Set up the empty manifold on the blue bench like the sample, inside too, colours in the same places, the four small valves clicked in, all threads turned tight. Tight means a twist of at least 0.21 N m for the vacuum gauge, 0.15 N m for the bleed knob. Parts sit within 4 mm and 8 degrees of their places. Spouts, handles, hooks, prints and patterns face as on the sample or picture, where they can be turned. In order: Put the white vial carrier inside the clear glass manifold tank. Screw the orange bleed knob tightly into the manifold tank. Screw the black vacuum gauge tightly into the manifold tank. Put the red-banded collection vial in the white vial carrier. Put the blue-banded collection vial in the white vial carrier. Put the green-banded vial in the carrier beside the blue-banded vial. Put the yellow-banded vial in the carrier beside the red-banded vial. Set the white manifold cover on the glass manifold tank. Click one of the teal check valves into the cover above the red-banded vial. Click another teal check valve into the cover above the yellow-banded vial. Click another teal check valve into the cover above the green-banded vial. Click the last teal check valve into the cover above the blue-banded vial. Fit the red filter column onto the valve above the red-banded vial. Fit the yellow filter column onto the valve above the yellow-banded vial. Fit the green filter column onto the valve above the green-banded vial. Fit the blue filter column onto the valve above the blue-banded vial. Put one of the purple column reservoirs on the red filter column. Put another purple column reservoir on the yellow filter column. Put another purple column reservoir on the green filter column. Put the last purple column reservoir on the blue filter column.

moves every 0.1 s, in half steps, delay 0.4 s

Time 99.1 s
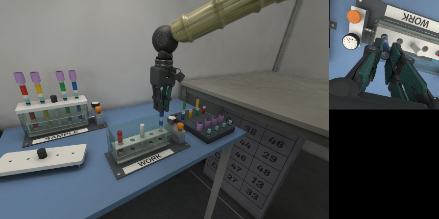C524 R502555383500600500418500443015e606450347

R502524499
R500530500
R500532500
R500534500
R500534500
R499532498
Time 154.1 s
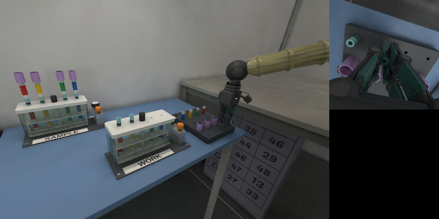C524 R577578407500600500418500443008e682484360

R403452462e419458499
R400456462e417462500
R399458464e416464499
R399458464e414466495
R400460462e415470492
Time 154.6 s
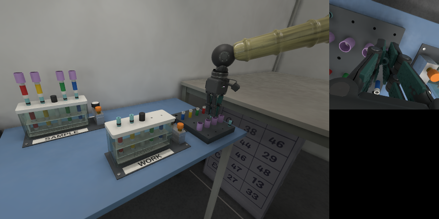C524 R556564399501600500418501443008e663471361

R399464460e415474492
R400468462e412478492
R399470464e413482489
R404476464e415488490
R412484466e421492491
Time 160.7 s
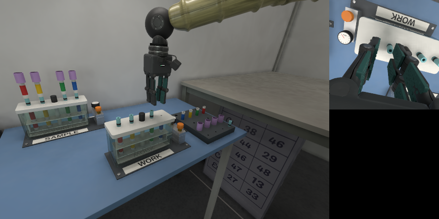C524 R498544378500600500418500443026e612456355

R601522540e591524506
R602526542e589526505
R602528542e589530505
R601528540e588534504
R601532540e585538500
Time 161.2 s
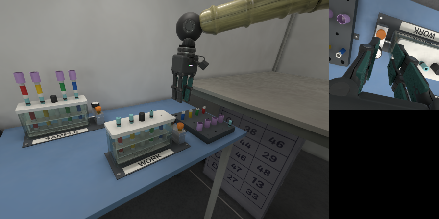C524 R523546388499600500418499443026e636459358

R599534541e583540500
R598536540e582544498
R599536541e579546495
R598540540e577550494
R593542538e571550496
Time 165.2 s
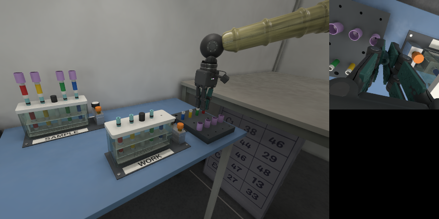C524 R543557397501600500418501443009e654468361

R407490464e417488496
R420494470e429492496
R438502477e444496498
R457508485e460502500
R479512492
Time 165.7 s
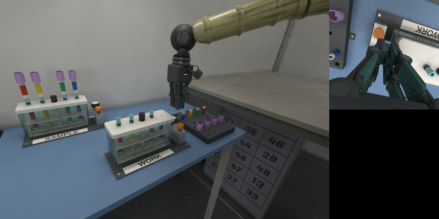C524 R515553387501600500418501443009e628461360

R493516497
R500512500
R500504500
hold
hold
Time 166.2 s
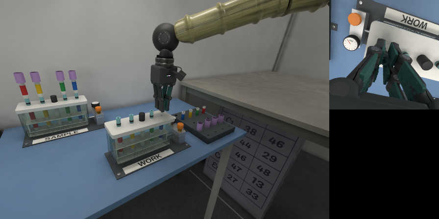C524 R502555382500600500418500443009e614460360

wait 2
R501502497
R501506497
R500508500
R500508500
R499508498
R499508498
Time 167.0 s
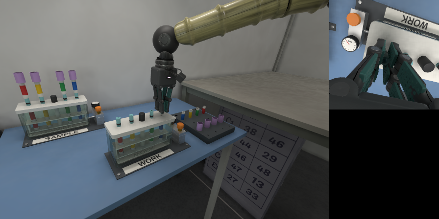C524 R502556382500600500418500443009e614460360

R500510500
R500510500
R500510500
hold
hold
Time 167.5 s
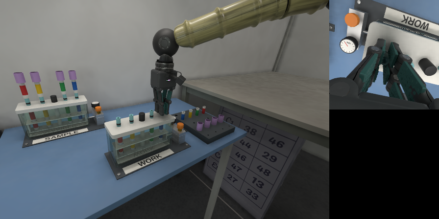C524 R502558382500600500418500443009e614461360

hold
R498516501
R498528501
R498536501e492514514
R498542504
R498544504
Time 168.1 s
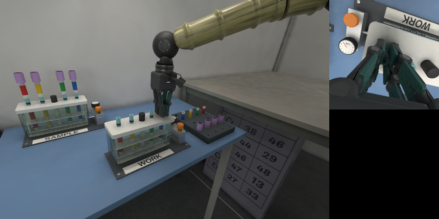C524 R502560382500600500418500443009e613461361

R499540503
R500524500
R501506497
R501502497
hold
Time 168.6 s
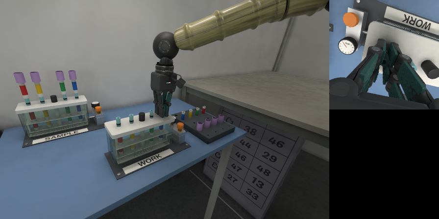C524 R502560382500600501418500443007e613461362

hold
hold
R499502498500500500520
hold
hold
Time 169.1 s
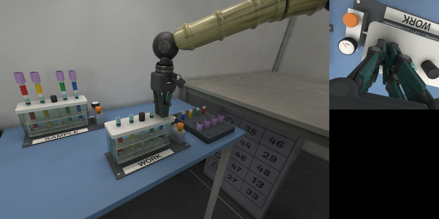C524 R502560382500600500418500443007e613461361

hold
R500496500
R500480500
R500462500e510494494
R501446502e514492491
R506440506e517490489
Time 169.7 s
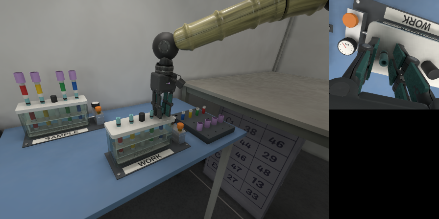C524 R502560382500600500418500443028e613461361

R518450522
R534468538
R551484558
R559496567e550518518
R566504574e555526524
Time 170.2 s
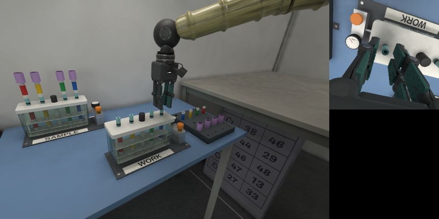C524 R503550383500600500418500443028e616459359

R569512579e553528523
R571518583e551530520
R573522582e548530519
R574524583e546532521
R572526584e543532520
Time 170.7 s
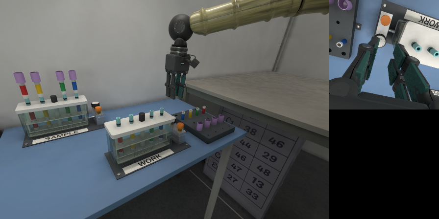C524 R517546398500600500418500443028e628462362

R571530583e541534519
R570532581e538534519
R569534579e535536518
R568536578e531536518
R565538573e525534517
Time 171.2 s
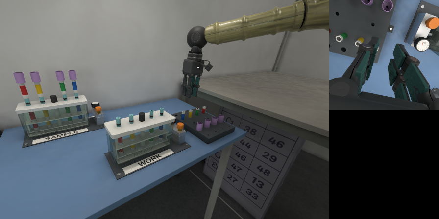C524 R537552421500600499418499443028e642471368

R559540567e521532515
R550542556e517532515
R538546545e512530516
R524546530
R513548513
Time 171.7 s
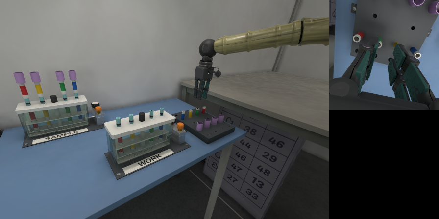C524 R555561442500600499418499443028e651481373

R505548504
R500546500
R497534499
R498522497
R498508497
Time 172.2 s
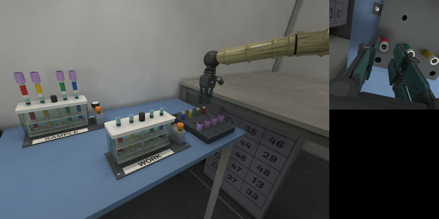C524 R565574453500600499418500443028e654488377

hold
R500498500
hold
R500498500500500500472
hold
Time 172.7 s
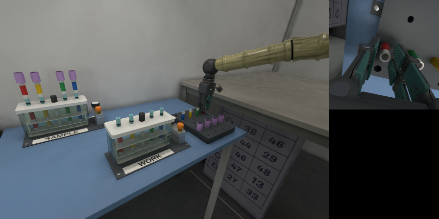C524 R565582453500600500418500443028e653490379

hold
R499500498
R499498498e506506501
R499488498
R499474498
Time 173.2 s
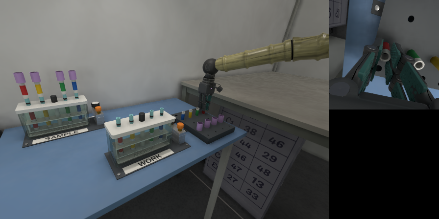C524 R565582453500600500418500443016e653490379

R499450498
R495430496
R484418482e497472483
R468418468e491468482
R451424453e481462481
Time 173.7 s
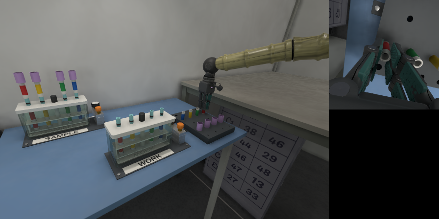C524 R565580453500600500418500443016e653490378

R439432441e473458479
R428444432e467460481
R423452428e463464483
R422462426e459466483
R421468424e456466483
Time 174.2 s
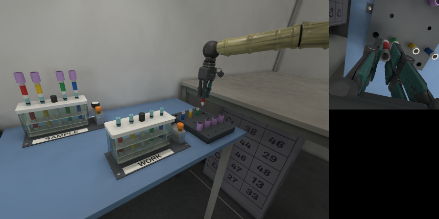C524 R559560447500600500418500443016e652482373

R420472423e454468484
R419474421e452470483
R418478422e447472484
R418478422e444472483
R418480422e443474481
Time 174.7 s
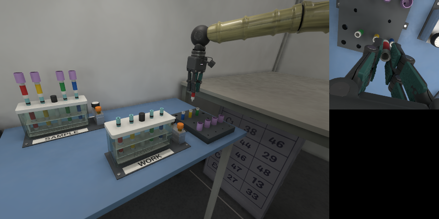C524 R539547428500600500418500443016e641471368

R419482421e442476480
R419482421e439478479
R418482422e437478479
R419484424e435480475
R418486422e433482473
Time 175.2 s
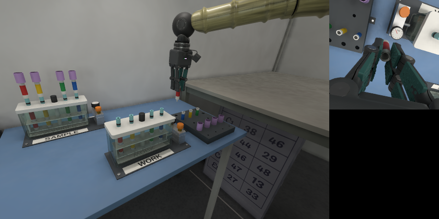C524 R516541407500600500418500443016e626463363

R419486421e433484473
R419488421e431486473
R420490423e430488471
R420492423498500501500e430492471
R428496432e438496473
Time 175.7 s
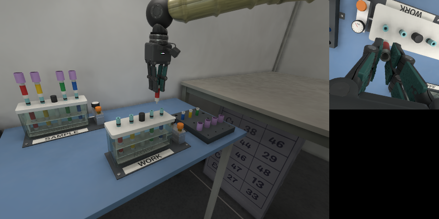C524 R494537386500600500418501443016e608457356

R440502443e446498478
R459508462e463500486
R475514476e477502493
R490516488e488506500
R498516497
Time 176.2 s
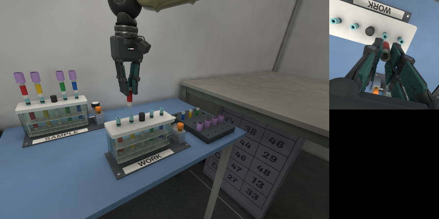C524 R473534365500600500418500443016e589454348

R500510500
R500504500
hold
hold
hold
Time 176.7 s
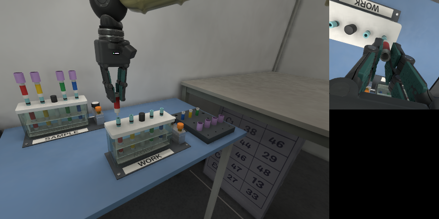C524 R467538359500600500418500443016e583455346

R501504502
R501508502
R501510502
R500508500
R500508500
R500510500
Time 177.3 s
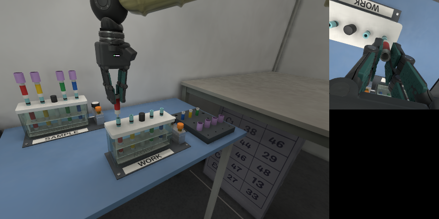C524 R467539359500600500418500443016e583455346

R500512500
R499512498
R499512498
R500514500
hold
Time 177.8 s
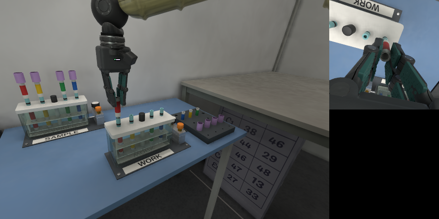C524 R467541359500600500418500443016e583456347

hold
hold
R500500500
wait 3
R500500500500500500512
hold
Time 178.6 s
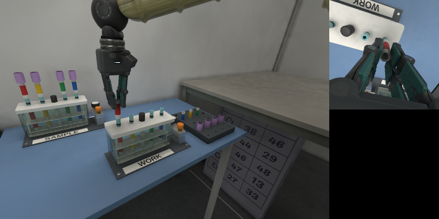C524 R467543359500600500418500443016e582456347

hold
hold
R499494498
R499478498
R500460500
R504446502
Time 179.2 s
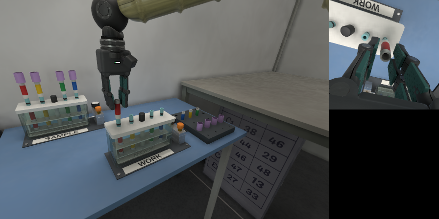C524 R467543359500600500418500443028e582456347

R511446510e517492497
R526458526e529496508
R542476544e541498517
R560494561e554504525
R569508572e560510531
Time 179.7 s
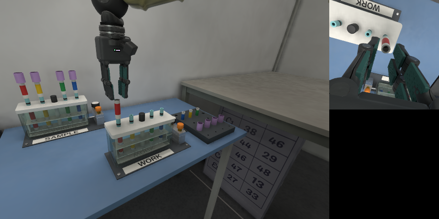C524 R467534360500600500418500443028e584454345

R574518579e564514533
R575524578e562516534
R575530578e562518534
R575532578e561520533
R575534578e560522531
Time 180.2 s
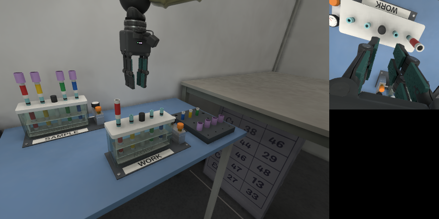C524 R482531375500600500418500443028e596454350

R574534576e556524529
R575536578e556526529
R574536576e555528527
R573538577e552530526
R571542575e548532524
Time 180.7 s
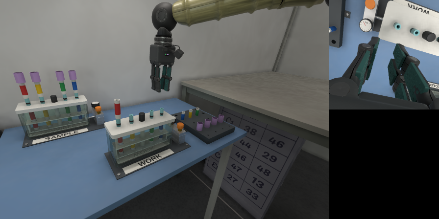C524 R502539396500600499418499443028e613460359

R571544575e546532523
R572546573e546534523
R571550571e543534523
R566556567e536536522
R555558557e528536522
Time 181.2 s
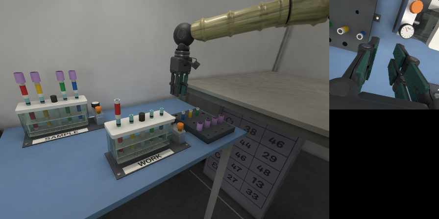C524 R520549415500600499418499443028e628468367

R542562544e522532519
R524562527e511526517
R510562512e502522515
R501558502e497518514
R501550497e498516511
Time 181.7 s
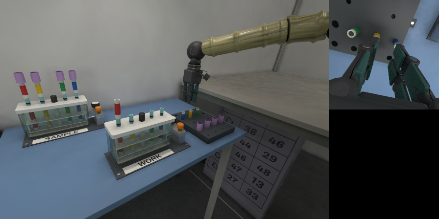C524 R539564434500600499418499443028e638478374

R500534500
R500520500
hold
hold
hold
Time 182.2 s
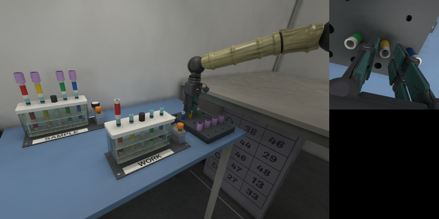C524 R542581437500600499418500443028e639484378

hold
R499500498500500500472
hold
hold
hold
R500494500
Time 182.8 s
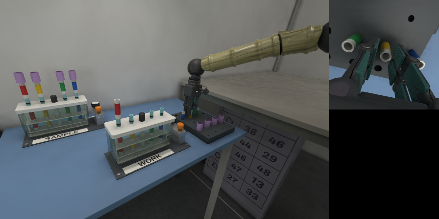C524 R542582437500600499418500443028e639485379

R499484498
R499466498
R499444498
R493428493e505478482
R479418478e497472481
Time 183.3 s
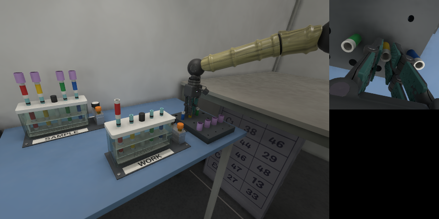C524 R542582437500600499418500443016e639485378

R464418461e486464478
R450422447e477458474
R442432435e470460474
R436440429e464462473
R431448425e460464474
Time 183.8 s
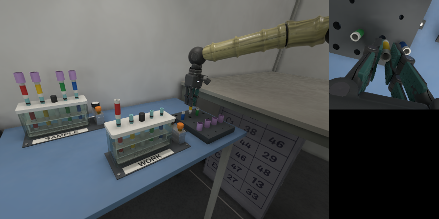C524 R540567435500600499418499443016e639479375

R427456423e456466476
R425460419e452468476
R425466419e449472475
R425468419e448474474
R425472419e446474475
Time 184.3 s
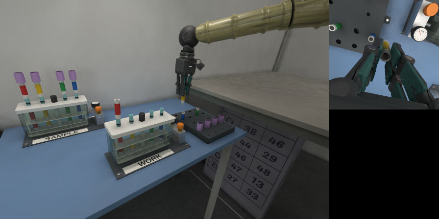C524 R525549418500600500418500443016e631468367

R424474418e443476474
R424478418e441478474
R424482418e439480470
R425486419e439482470
R429490425e441488474
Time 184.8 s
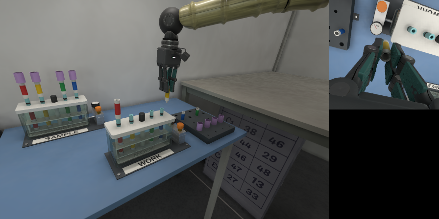C524 R504540397500600500418500443016e616460360

R437494431e447490477
R449500445e455494481
R464506461e468498487
R478514476e480502494
R491516489e491504501
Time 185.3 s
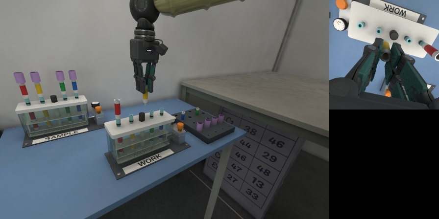C524 R484535375500600500418500443016e600455352

R499514498
hold
R502502499
hold
hold
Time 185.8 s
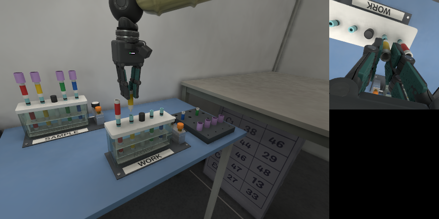C524 R475537366500600500418500443016e591454349

R500500500
R500506500
R499510498
R499510498
R500510500
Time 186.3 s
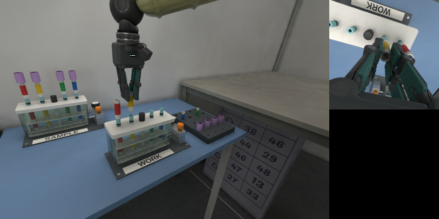C524 R476538366500600500418500443016e592454349

R500510500
R500510500
R499512498
R499512498
R499514498
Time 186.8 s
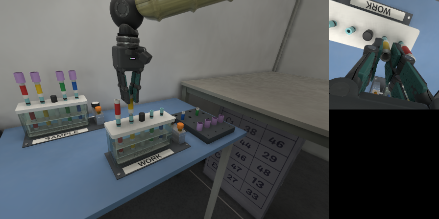C524 R476541366500600500418500443016e591455349

R500514500
hold
hold
R500500500
hold
